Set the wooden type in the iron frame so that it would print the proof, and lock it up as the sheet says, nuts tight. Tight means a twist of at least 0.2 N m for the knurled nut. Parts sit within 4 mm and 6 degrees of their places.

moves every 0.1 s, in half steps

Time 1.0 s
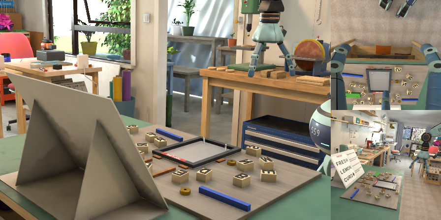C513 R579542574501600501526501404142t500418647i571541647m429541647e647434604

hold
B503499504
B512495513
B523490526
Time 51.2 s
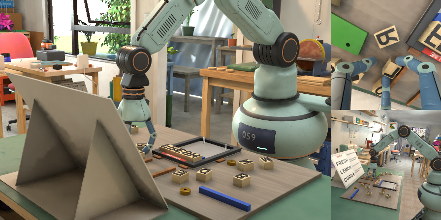C513 R478592522501600501567500426044t500471647i526515646m474515647e532473559

Rt500502499m502499499
Rt500503499i496498499m504498499
R500494500t500501500i498499500m501499500
R500484500
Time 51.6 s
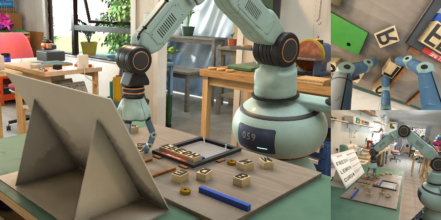C513 R478591522501600501567500426040t500474646i525514646m475514647e532472559

R500468500t500499500i498499500m501500500
R500458500500506500500t500499500i497499500
R507464502500530500500
R519478507500558500500m502500500
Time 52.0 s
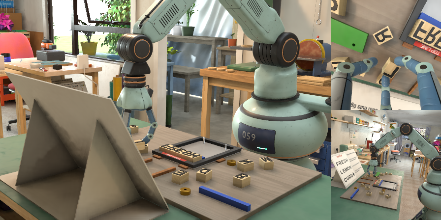C513 R479584522500600501554501416040t500473646i525514647m475514647e535468561

R533486514500586500500
R544488519500602500500m503500499
R549490522500608500500
R551492522500612500500i497499499
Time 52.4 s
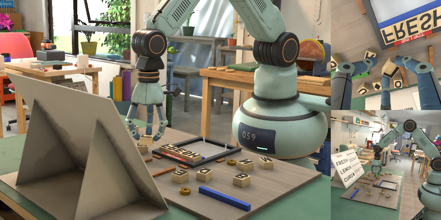C513 R489581527500600501479501402040t500473646i525514647m475514647e541461564

R551496522499612498500
R551498522499612498500m503500499
R551498522500612500500i497500499
R552498523500614500500m504499499
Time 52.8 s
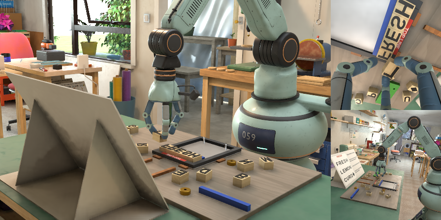C513 R500581532500600501413500451040t500473646i524513647m475514647e547455567

R552500523499612498500
R551502522499612498500i496500499
R551506522500612500500
R549508522500610500500
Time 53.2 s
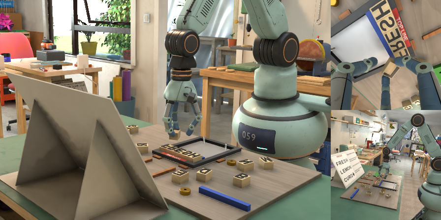C513 R510581536500600501403500525040t500473646i524514647m476514647e552450569

R535510515499592498500i496500499
R523512508499572498500
R512508505500542500500m504500499
R502502501500514500500
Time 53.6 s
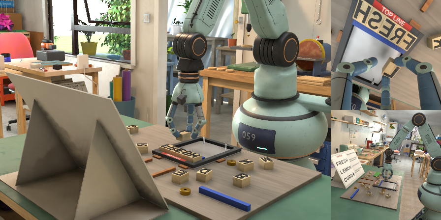C513 R516583539500600500430500571040t500473646i524514647m476514647e554449570

Rm505500499
hold
R500502500
R501512502498500501500
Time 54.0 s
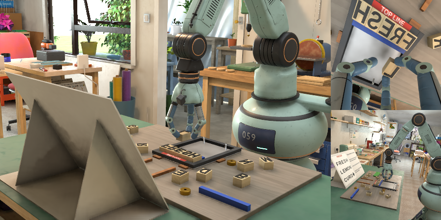C513 R516584539500600500430500572040t500473646i524514647m476514647e554449570

R501524502496500501500m505499499
R501528502
R500526500i495499498
R498518501
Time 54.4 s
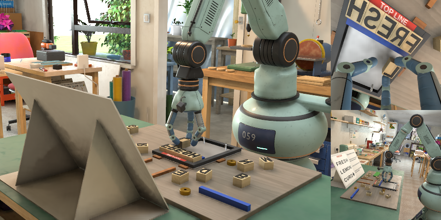C513 R516589539500600499430501572040t500473646i524514647m476514647e551451568

R495512503
R495508505
R497504503t500495500i500502499m501501499
R500502500i501503499m500502499
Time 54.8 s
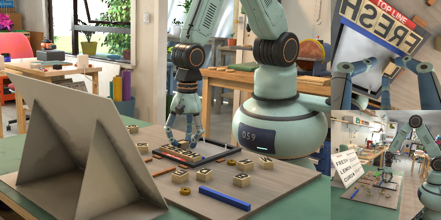C513 R515591540500600499430501572042t500470646i525514646m475514647e549453567

R501500498m499502499
Ri501503500m499502500
Rm498502500
Ri502501501m498501500
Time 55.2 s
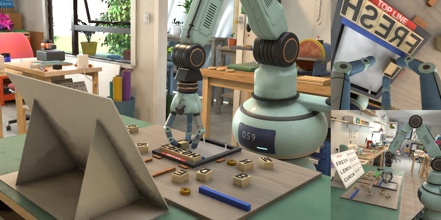C513 R515591540500600499430501572047t500468646i526517646m474516646e549453567

Ri502499501
Rm498500500
R502494499
R502486499t500498500i502501500m497501500
R500472500i502501500
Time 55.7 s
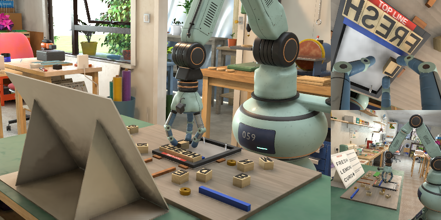C513 R515589540500600499430501572050t500467646i528516647m472517646e550452568

R500462500500496500500
R498468492500472500500
R494478479500444500500
R491482459502420499500
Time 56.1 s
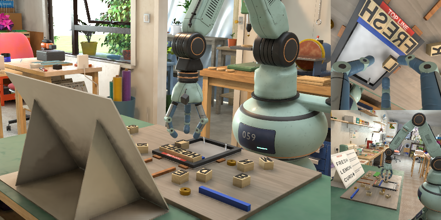C513 R515583538500600499417501555053t500466646i530517647m470518646e554449570

R489484443502404499500
R489486437499398498500
R489490437499396498500
R487492437500396500500
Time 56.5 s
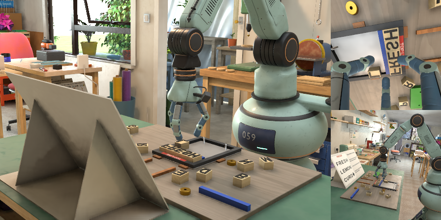C513 R513580526502600500400502492053t500466646i530517647m470518646e553452565

R487494437500398500500
R487494435498396501500
R487496437498398501500
R487498437498396501500
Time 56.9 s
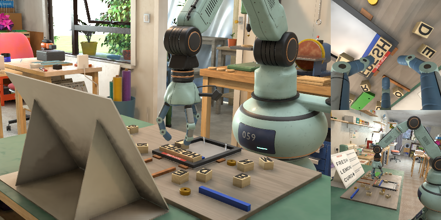C513 R510578510502600501443502418053t500466646i530517647m470518646e552457558

R489500437498396501500
R489502437498394501500
R489504437498396501500
R487506437498396501500
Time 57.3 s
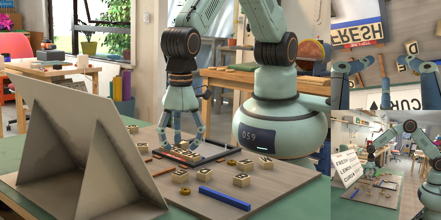C513 R508579496502600502519501402053t500466646i530517647m470518646e550464550

R488508441498398501500
R492512455498414501500
R494514470498432501500
R496510486498462501500
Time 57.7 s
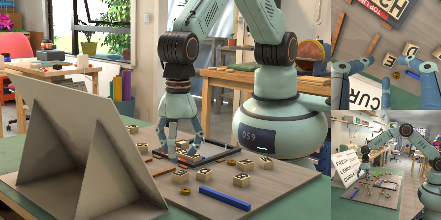C513 R506581487501600502572500430053t500466646i530517647m470518646e548471544

R499504498498486501500
hold
R500498500
R499502498
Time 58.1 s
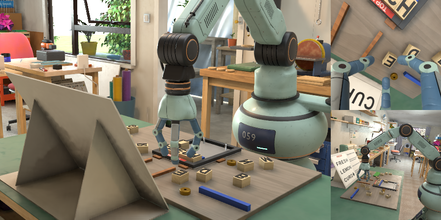C513 R506581486501600501579500439053t500466646i530517647m470518646e548471544

R499514498501502502500
R498530501
R498538501501502502500
R500540500
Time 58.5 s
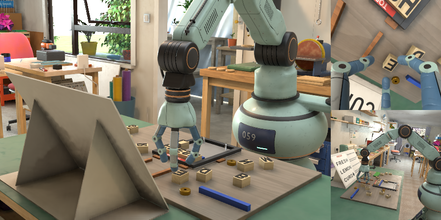C513 R506587486500600501579501438053t500466646i530517647m470518646e547474542

R499530498
R500520500t500505500i496497500m503498500
R500508500
R500502500i496497500m503498500
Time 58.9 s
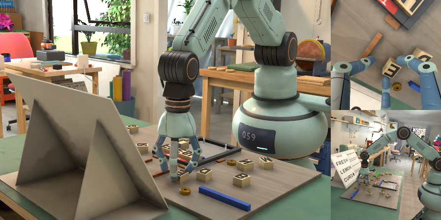C513 R506592486500600501578501438050t500468646i528516647m471517646e546476541

Rt500503500i496498500m503498500
Rm503498500
Rm501499500
Rt500503499i496498498m503498499
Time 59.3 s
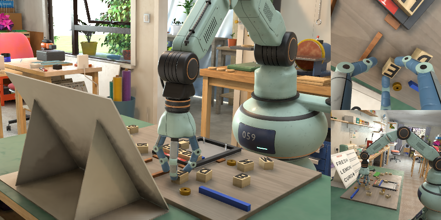C513 R506592485500600501578501438042t500472646i525514647m474515646e546476541

hold
Rt500503499i495498498m504498499
R500494500
R500484500
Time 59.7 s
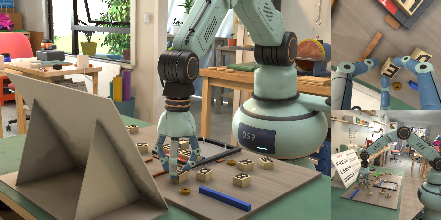C513 R506591485500600501578501438038t500475645i523512646m474514646e546476541

R500468500
R501456502500506500500
R505464509500528500500
R507478519500554500500
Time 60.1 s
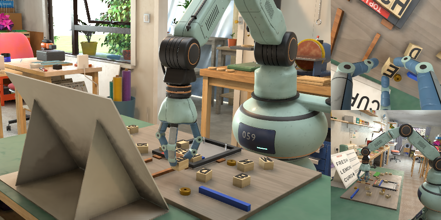C513 R506583487500600501568501427038t500475645i523512646m474513646e548471544

R511486534500578500500
R515486550500596500500t500497501i501502501m502500500
R517488557500602500500
R518492559500604500500i501502501m503500501
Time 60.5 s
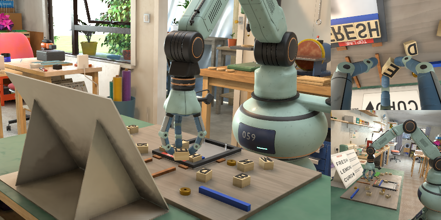C513 R509581496500600501513501401040t500473646i524514646m474514646e550464550

R517494557500604500500
R519496555500604500500m503500500
R519498557499604498500m503500500
R517498557499602498500i498500500
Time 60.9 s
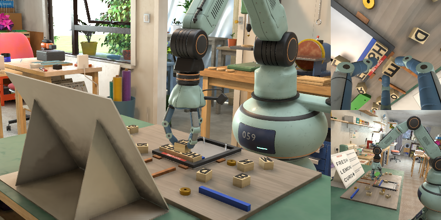C513 R513580511500600501430500428041t500472646i525514647m476514647e553457557

R517500557500602500500m503500499
R517502556502604499500
R517502556502602499500i497499499
R519504557500604500500
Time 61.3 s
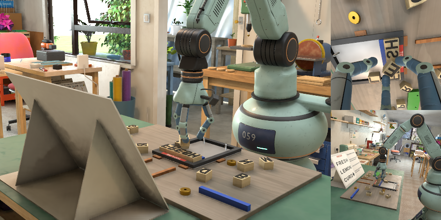C513 R517580523500600501400500498041t500472646i526515647m476514647e555452563

R519508557500604500500i496499499
R517510556500602500500
R513512540500586500500i496499499
R509514525500568500500i496499499m503499499
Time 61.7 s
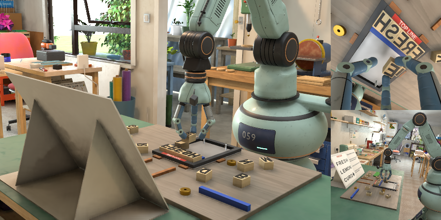C513 R520582533500600501419500559040t500472646i525514647m476514647e556449568

R503508512500538500500
R501502504502512499500i496499499
hold
Ri495499499
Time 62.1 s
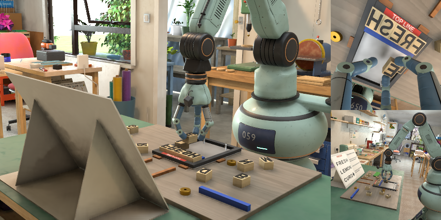C513 R520583534500600501431499572040t500472646i525514647m476514647e556449568

R500502500
R500514500500496500500
R501526502499492498500i495499498
R501528502
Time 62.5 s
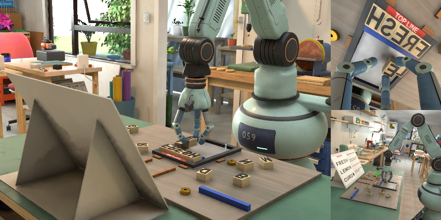C513 R521587535501600501428500569040t500472646i524513647m475514647e554450566

R498524501500498500500m504499498
R499518502
R497512503i496500499
R495506505m505499499
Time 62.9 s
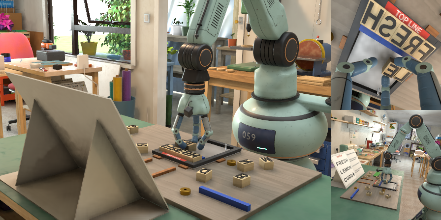C513 R520590535501600501428500569040t500472646i524513646m475514646e552453564

R497504503t500495500i501503499m501502499
Ri502503499m500503499
R501500498i502504499m499504499
Ri502503500m499503500
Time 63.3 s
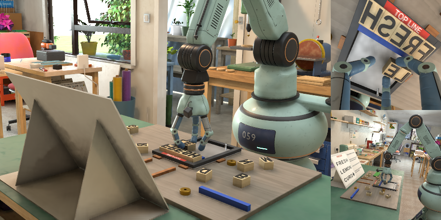C513 R520591535501600501428500569046t500468646i526516645m474516645e552453564

Rm498502500
Ri502500501m498500501
Ri502499501
hold
R500494500
R500486500t500498500i502501500m498500500
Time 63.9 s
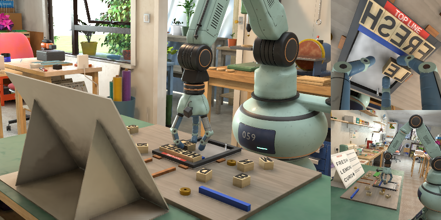C513 R520590535501600501428500569049t500467646i528517647m472517646e552453565

R502474499
R504462499500498500500
R515464494500488500500
R533472483500474500500
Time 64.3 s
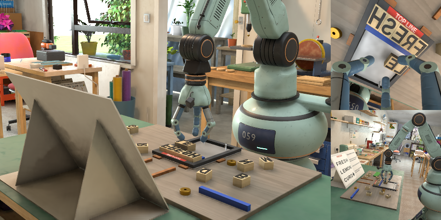C513 R521583535501600501425500566053t500466646i530518647m471517646e556449568

R562478467500462500500
R585480455500456500500
R596484449499454498500
R600488448499452498500
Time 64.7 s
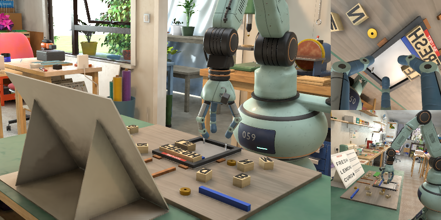C513 R538579526500600502408499540053t500466646i530518647m470517646e566445567

R600494448499450498500
R600498447499452498500
R600504447499452498500
R594510450497452497500
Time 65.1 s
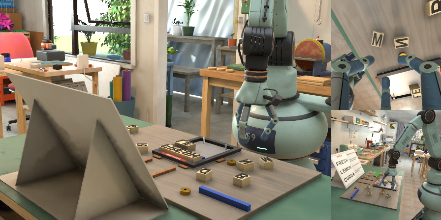C513 R560578516499600502400499504053t500466646i530518647m470517646e574445563

R573516462497458497500
R545516476499470498500
R522512488499482498500
hold
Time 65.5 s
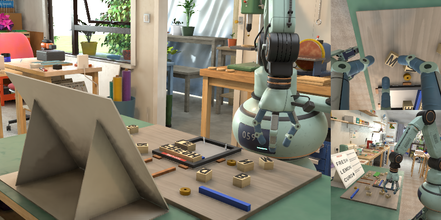C513 R571581510500600501402500480053t500466646i530518647m470517646e578446558

hold
hold
R499516498500502500500
R497532497
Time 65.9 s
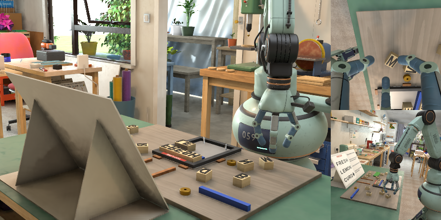C513 R571583510500600501402501480053t500466646i530518647m470517646e578447557

R495540495
R495538497
R498528499
R500518500t500504500i496497500m504498500
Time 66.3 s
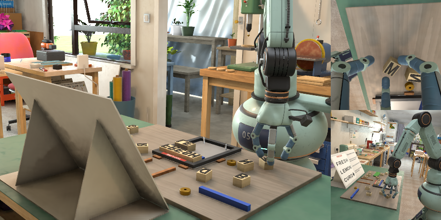C513 R570590509501600501402501480053t500466646i530518647m470517646e576452551

R500510500
Rt500504500
Ri498499500m501500500
Rt500503499i496498499m504498499
Rt500503500i497499500m502499500
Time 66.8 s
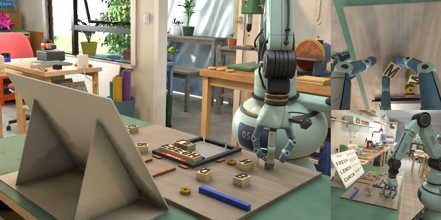C513 R570592509501600501402501480042t500471646i525514646m475515646e576452550

Ri496498499m504498499
Rt500501500m503498499
Rt500502500i496498499m504498499
R500494500i496498499m504498499
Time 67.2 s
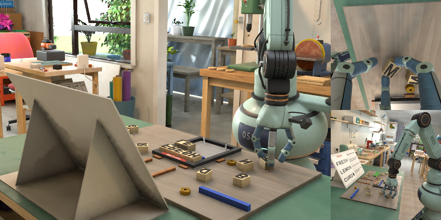C513 R570592509501600501402501480039t500473646i524513646m475513646e576452550

R500484500
R501468502t500499501i499501501m501501501
R499456502500504500500
R484460509500516500500
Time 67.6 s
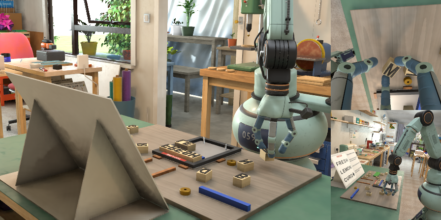C513 R570584510500600500401500483040t500473647i525514647m475514647e577449555

R463472516500532500500i498501500
R430480533502548499500
R401486547502556499500i498500499m502500499
R388490553501560502500m503500499
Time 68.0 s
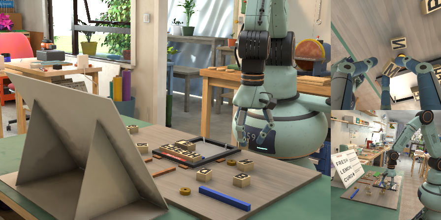C513 R553580517501600501402501520041t500473647i525514647m475514647e572446562

R388496555501562502500
R392504552501560502500i498500499
R394510551502558501500
R419516538502550501500i497499499m503499499
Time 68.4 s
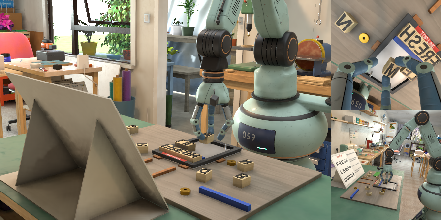C513 R530581528502600501420501560041t500473647i525515647m475514647e562447566

R447518525501542502500
R476512511501524502500
Rm503499499
Ri496499499
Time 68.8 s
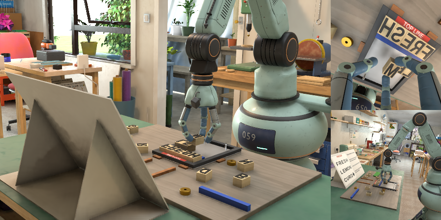C513 R525583530501600501430500572040t500473647i525514647m476514647e558449566

R500500500
R498502501
R498514501499498502500m504499499
R501526502499496502500
